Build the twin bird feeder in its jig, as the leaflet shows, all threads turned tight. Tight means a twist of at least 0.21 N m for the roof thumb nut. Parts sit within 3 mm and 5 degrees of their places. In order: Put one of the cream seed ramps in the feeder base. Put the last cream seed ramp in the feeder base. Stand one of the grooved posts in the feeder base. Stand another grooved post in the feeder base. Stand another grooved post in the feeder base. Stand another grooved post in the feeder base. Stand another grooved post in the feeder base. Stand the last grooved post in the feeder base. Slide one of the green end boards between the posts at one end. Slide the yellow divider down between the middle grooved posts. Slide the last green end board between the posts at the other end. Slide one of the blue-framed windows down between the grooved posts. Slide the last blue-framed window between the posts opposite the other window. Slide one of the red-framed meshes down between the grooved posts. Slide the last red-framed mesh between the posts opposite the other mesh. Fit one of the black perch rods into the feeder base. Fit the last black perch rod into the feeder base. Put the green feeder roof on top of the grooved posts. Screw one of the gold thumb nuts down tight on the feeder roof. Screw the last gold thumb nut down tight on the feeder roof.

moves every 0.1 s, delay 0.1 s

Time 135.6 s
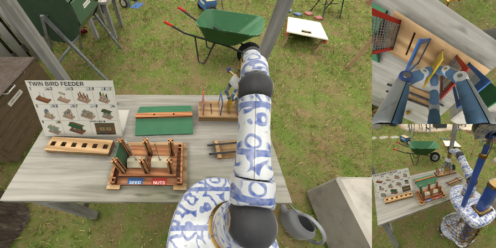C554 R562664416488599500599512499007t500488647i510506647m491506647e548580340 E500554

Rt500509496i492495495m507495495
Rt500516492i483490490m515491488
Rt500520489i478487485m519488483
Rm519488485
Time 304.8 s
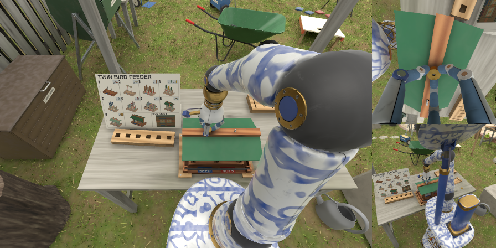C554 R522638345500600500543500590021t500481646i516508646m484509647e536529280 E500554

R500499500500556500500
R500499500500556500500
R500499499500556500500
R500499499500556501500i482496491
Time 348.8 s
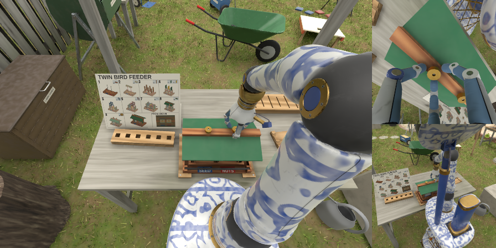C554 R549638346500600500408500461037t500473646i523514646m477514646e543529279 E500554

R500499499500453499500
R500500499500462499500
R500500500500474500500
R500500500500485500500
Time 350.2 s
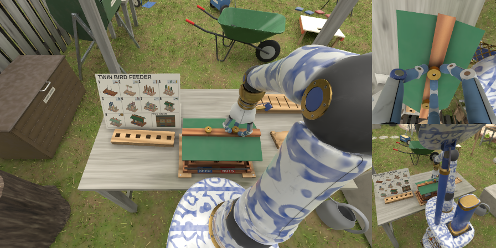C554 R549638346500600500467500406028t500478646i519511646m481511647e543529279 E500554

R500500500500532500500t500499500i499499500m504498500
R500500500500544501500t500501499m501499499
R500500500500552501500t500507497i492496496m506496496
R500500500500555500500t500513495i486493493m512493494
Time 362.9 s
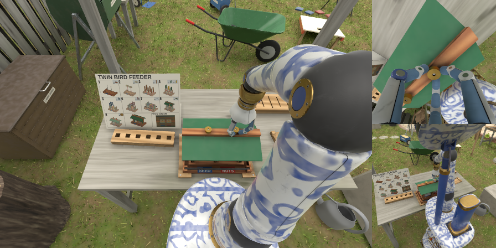C554 R549638346500600500520500402026t500478647i515514647m485514646e540529279 E500554

Ri509501499m491501500
Ri507499500m494500501
hold
Rm500499500
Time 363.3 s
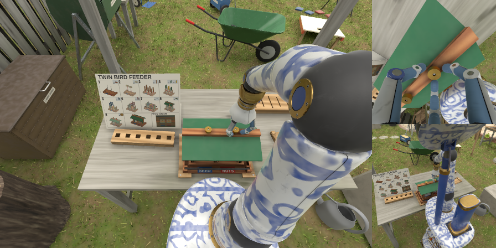C554 R549639346500600500520500402039t500473647i524515646m477515647e540529279 E500554

Ri500499500m500499500
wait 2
R500493500m499500500
R500486500500499500500
R498483500500493500500
R496484500500485500500
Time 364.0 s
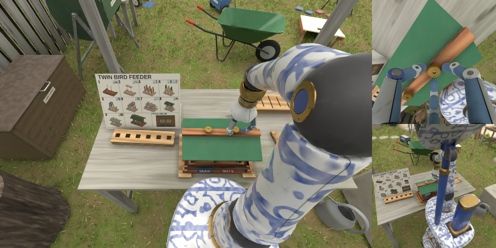C554 R549635346500600500521500402039t500473647i524514646m476514647e540529278 E500554

R492490500500474500500
R489497500500464500500
R488499501499459500500
R488500501499457500500
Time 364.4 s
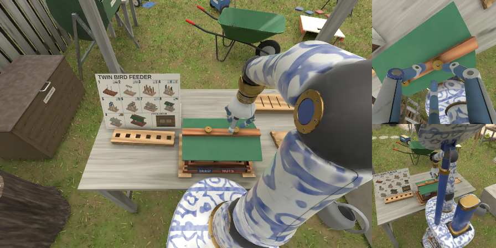C554 R546631346500600501556500417039t500473647i524514646m476514647e539528275 E500554

R487500500500455500500
R487500499500455500500
R487500500500455500500
R488500501500455500500
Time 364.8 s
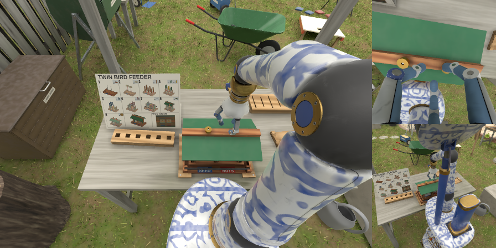C554 R540631346500600500596500471039t500473647i524514646m476514647e538528275 E500554

R488499500500456500500
R487499500500456500500
R487500500500455500500
R487500500500455500500
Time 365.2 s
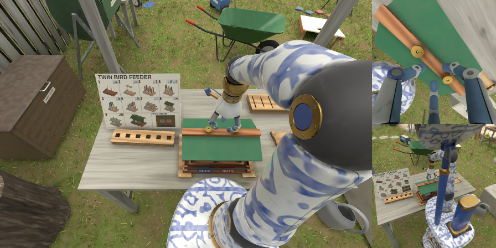C554 R535631346500600500592500538039t500473647i524514646m476514647e538528275 E500554

R487500500500455500500
R487500500500455500500
R487500500499456500500
R488499500499456500500
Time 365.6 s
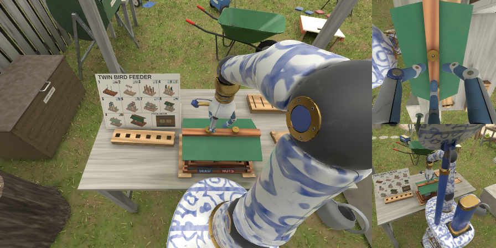C554 R529631346500600500546500589039t500473647i524514646m476514647e537528275 E500554

R488500500500457500500
R488501500500460500500
R492507500500470500500
R495514500500480500500
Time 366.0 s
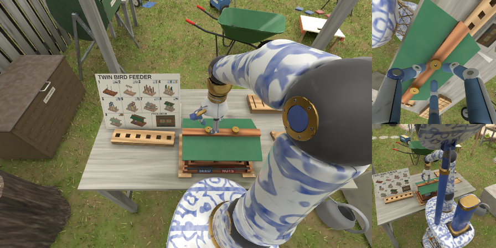C554 R523631346500600500483500598039t500473647i524514646m476514647e536528276 E500554

R497517500500490500500
R499515500
R500508500
hold
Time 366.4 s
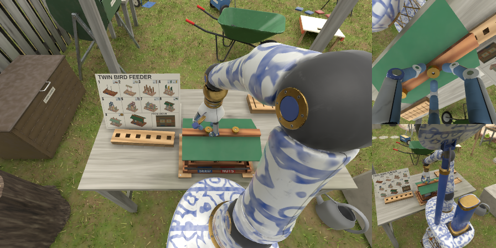C554 R522638346500600500464500593039t500473647i524514646m476514647e536529280 E500554

hold
hold
R501500500
hold
R500500500
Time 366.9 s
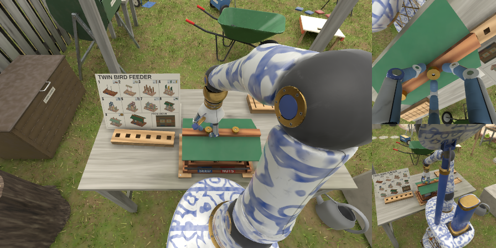C554 R522638346500600500465500594039t500473647i524514646m476514647e536529280 E500554

hold
Rt500504499i498499500m503499500
R501500500t500506499i496498500m505497500
Rt500506500i496498500
R501499500t500505500i496498500m505497500
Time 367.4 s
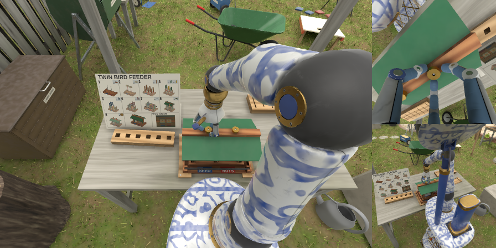C554 R522638346500600500465500594033t500477646i522513646m479512647e536529280 E500554

Rt500504500i496498500m505497500
Rt500501500i496498500m505497500
Ri496497500m505497500
Rt500502499i499499499m501499499
Rt500507497i493496496m507496496
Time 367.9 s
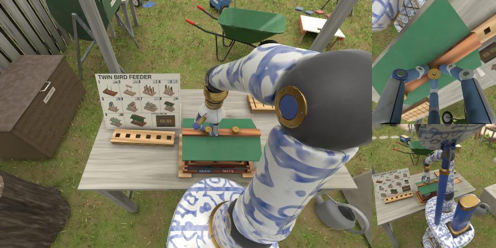C554 R522638346500600500465500594025t500479647i518510647m484509647e536529280 E500554

Rt500512495i487493493m513493493
R500500500t500515493i483491491m517491490
Rt500514494i484491492m516491491
hold
hold
Ri485492492
hold
hold
R500499501
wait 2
R500499500500507501500
R500499500500517501500
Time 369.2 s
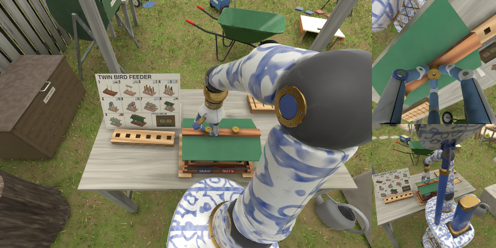C554 R522638346500600500466500594021t500481646i517509646m485509646e536529280 E500554

R500499501500531500500
R500499501500543500500i483494492m514489491
R500499500500548500500i482497492m513487491
R500499500500549500500m510484492
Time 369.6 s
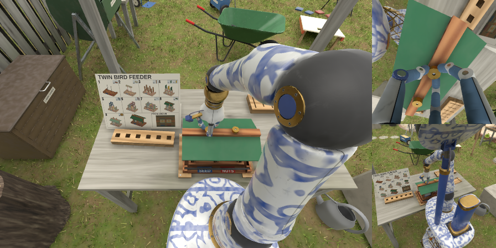C554 R522638346500600500518500598021t500481646i518506646m489513646e536529280 E500554

R499499501501550500500i481499492m507481492
R501499500500549500500i483501493m505477492
R502499498500543500500i485504495m505475492
R501499499500537500500i483507495m506476491
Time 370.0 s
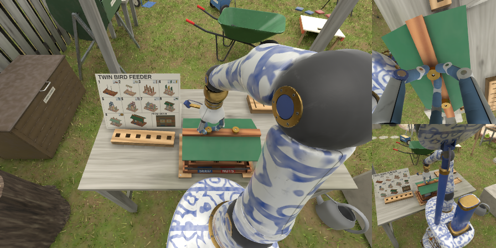C554 R522638346500600500579500561021t500481646i518502644m489515646e535529280 E500554

R501499500500530500500i481509495
R501499499500523500500i486503495
R500499497500515500500i489499495
R499499498500509500500i497493497m504477492
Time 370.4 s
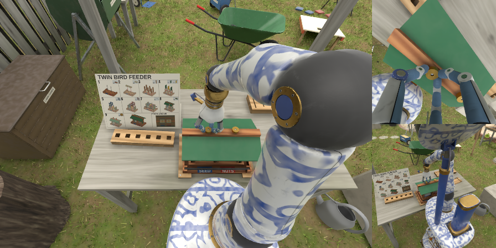C554 R523638346500600500597500525019t500479647i507514644m491514645e535529280 E500554

R499499498500505500500i498492498
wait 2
Rt500513494i498495498m504486495
Rt500504499i499498500m501495499
Rt500499500i500501500m499500500
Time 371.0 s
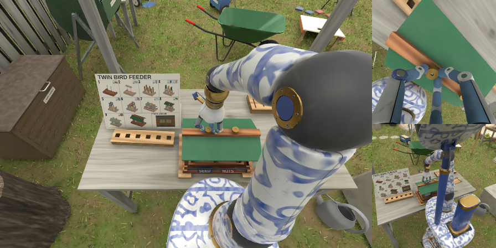C554 R523638346500600500598500519019t500479647i510512644m493514645e535529280 E500554

Rt500498500i501500500m498500500
Rt500498500i501500500m497499500
Rt500498500i502500500m497499500
Rt500495500i506501500m491501501
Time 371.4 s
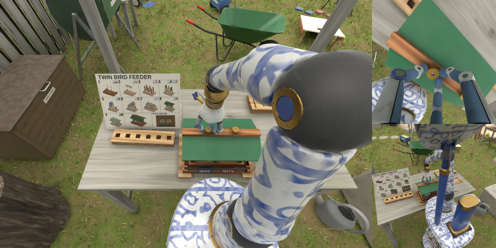C554 R523638346500600500598500518024t500477647i511514645m491517645e535529280 E500554

Ri510501501m488502501
Rt500498499i512500501m487501501
R500500500i508500501m492497500
Rm496496501
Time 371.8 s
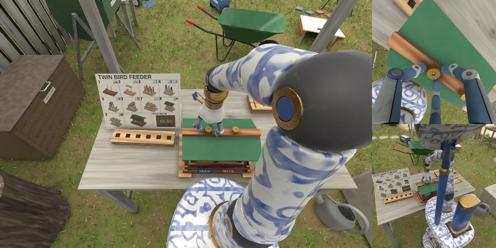C554 R522638346500600500598500519038t500473647i521514646m479518646e535529280 E500554

Ri501499501
hold
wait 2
R500495500t500497500i502501500m498501500
R500489500t500491500i507504500m493504500
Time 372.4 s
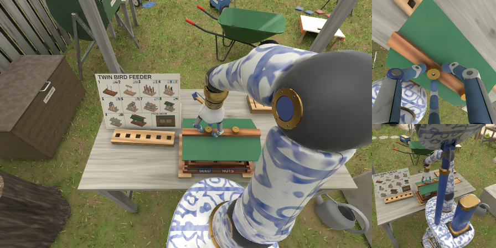C554 R522638346500600500598500519038t500473647i524513647m476514647e535529280 E500554

R500479500t500489500i509506500m491505500
R500470500t500492500
R500462500
R500457500i502501500
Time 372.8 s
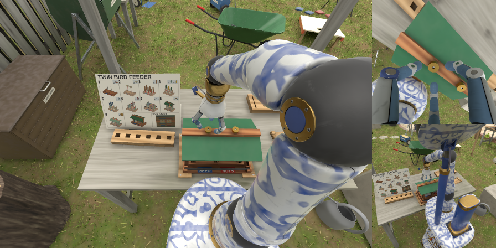C554 R522629346500600500598500519057t500463647i531518647m469518647e536528275 E500554

R500460500
R500466500
R500476500
R500486500
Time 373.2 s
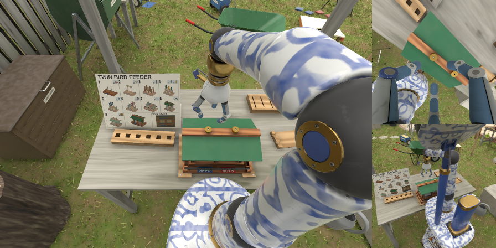C554 R522612346500600501598500519060t500462647i533519647m467519647e537527268 E500554

R500494501
hold
hold
hold
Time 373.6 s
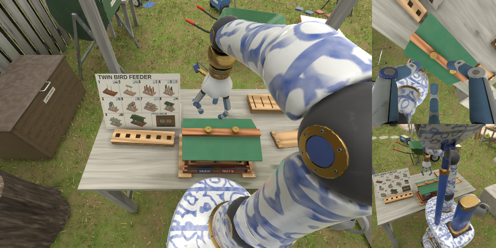C554 R522608346500600500598500519060t500462647i533519647m467519647e537527267 E500554

hold
hold
hold
hold
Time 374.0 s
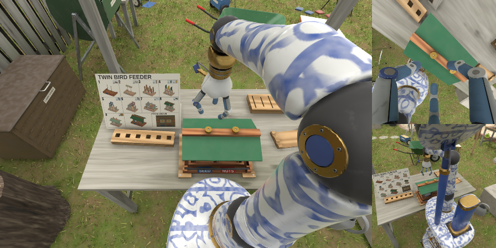C554 R522608346500600500598500519060t500462647i533519647m467519647e537527268 E500554

hold
hold
hold
hold
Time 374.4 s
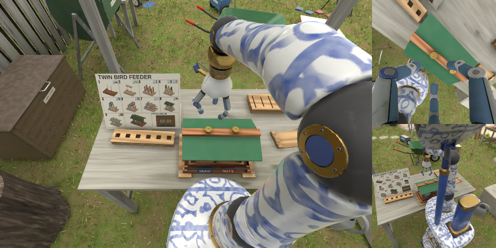C554 R522608346500600500598500519060t500462647i533519647m467519647e537527268 E500554

done
